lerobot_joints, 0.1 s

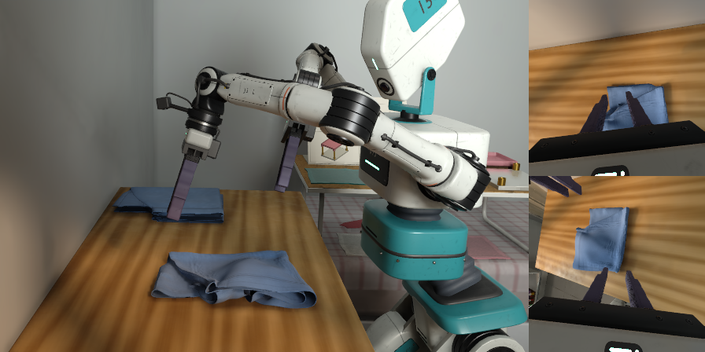R joints 144 42 -112 131 -62 52 88, 348 -39 949, 27 42 -87, -3 -90 -44, 42. L joints 119 23 -106 74 100 -87 47, 596 157 941, 29 9 -95, -1 -99 -10, 43. Torso joints 198. Base. Camera 607 1384 1288, -15 -96 -22, -99 14 4
{"right_j1.pos": 144.5, "right_j2.pos": 41.7, "right_j3.pos": -112.2, "right_j4.pos": 130.9, "right_j5.pos": -61.5, "right_j6.pos": 51.6, "right_j7.pos": 88.1, "right_grip.pos": 33, "left_j1.pos": 118.8, "left_j2.pos": 23.1, "left_j3.pos": -105.6, "left_j4.pos": 74.5, "left_j5.pos": 99.8, "left_j6.pos": -86.6, "left_j7.pos": 47.0, "left_grip.pos": 34, "t1.pos": 197.7, "forward.pos": 0.0, "left.pos": 0.0, "turn_left.pos": 0.0}

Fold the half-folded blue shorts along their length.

{"right_j1.pos": 144.2, "right_j2.pos": 43.0, "right_j3.pos": -109.9, "right_j4.pos": 127.9, "right_j5.pos": -56.4, "right_j6.pos": 56.5, "right_j7.pos": 83.1, "right_grip.pos": 35, "left_j1.pos": 118.3, "left_j2.pos": 26.5, "left_j3.pos": -103.4, "left_j4.pos": 70.1, "left_j5.pos": 102.3, "left_j6.pos": -87.9, "left_j7.pos": 41.3, "left_grip.pos": 34, "t1.pos": 197.8, "forward.pos": 0.0, "left.pos": -0.1, "turn_left.pos": 0.0}
